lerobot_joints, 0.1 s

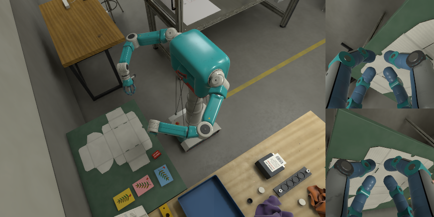R joints 67 53 -60 96 90 -70 -18, 513 -155 153, 12 40 -91, 29 86 42, 20, tips 0 -17 123, 17 0 123, 0 17 123, -17 0 123. L joints 63 51 -50 84 95 -86 -56, 515 215 153, -6 -36 -93, 13 92 -37, 20, tips 0 17 123, 17 0 123, 0 -17 123, -16 0 123. Torso joints 471. Base. Camera 660 804 1396, -19 -48 -86, -86 51 -9
{"right_j1.pos": 67.2, "right_j2.pos": 52.6, "right_j3.pos": -59.7, "right_j4.pos": 96.0, "right_j5.pos": 89.8, "right_j6.pos": -69.7, "right_j7.pos": -17.9, "right_grip.pos": 16, "right_thumb_x.pos": 0.0, "right_thumb_y.pos": -16.7, "right_thumb_z.pos": 123.1, "right_index_x.pos": 16.9, "right_index_y.pos": 0.0, "right_index_z.pos": 123.3, "right_middle_x.pos": 0.0, "right_middle_y.pos": 16.9, "right_middle_z.pos": 123.3, "right_ring_x.pos": -16.9, "right_ring_y.pos": 0.0, "right_ring_z.pos": 123.3, "left_j1.pos": 63.1, "left_j2.pos": 51.3, "left_j3.pos": -50.4, "left_j4.pos": 84.4, "left_j5.pos": 95.3, "left_j6.pos": -85.9, "left_j7.pos": -56.4, "left_grip.pos": 16, "left_thumb_x.pos": 0.0, "left_thumb_y.pos": 16.9, "left_thumb_z.pos": 123.0, "left_index_x.pos": 16.8, "left_index_y.pos": 0.0, "left_index_z.pos": 123.3, "left_middle_x.pos": 0.0, "left_middle_y.pos": -16.8, "left_middle_z.pos": 123.3, "left_ring_x.pos": -16.3, "left_ring_y.pos": 0.0, "left_ring_z.pos": 123.0, "t1.pos": 471.0, "forward.pos": 0.0, "left.pos": 0.0, "turn_left.pos": 0.0}

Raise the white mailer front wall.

{"right_j1.pos": 67.2, "right_j2.pos": 53.0, "right_j3.pos": -59.7, "right_j4.pos": 96.9, "right_j5.pos": 89.7, "right_j6.pos": -69.6, "right_j7.pos": -17.3, "right_grip.pos": 16, "right_thumb_x.pos": 0.0, "right_thumb_y.pos": -16.3, "right_thumb_z.pos": 123.2, "right_index_x.pos": 17.2, "right_index_y.pos": 0.0, "right_index_z.pos": 122.8, "right_middle_x.pos": 0.0, "right_middle_y.pos": 17.2, "right_middle_z.pos": 122.8, "right_ring_x.pos": -17.2, "right_ring_y.pos": 0.0, "right_ring_z.pos": 122.8, "left_j1.pos": 62.9, "left_j2.pos": 51.8, "left_j3.pos": -50.2, "left_j4.pos": 85.4, "left_j5.pos": 95.3, "left_j6.pos": -85.8, "left_j7.pos": -55.9, "left_grip.pos": 16, "left_thumb_x.pos": 0.0, "left_thumb_y.pos": 16.8, "left_thumb_z.pos": 123.0, "left_index_x.pos": 16.4, "left_index_y.pos": 0.0, "left_index_z.pos": 123.4, "left_middle_x.pos": 0.0, "left_middle_y.pos": -16.4, "left_middle_z.pos": 123.4, "left_ring_x.pos": -16.4, "left_ring_y.pos": 0.0, "left_ring_z.pos": 122.9, "t1.pos": 471.0, "forward.pos": 36.5, "left.pos": -0.7, "turn_left.pos": 0.8}
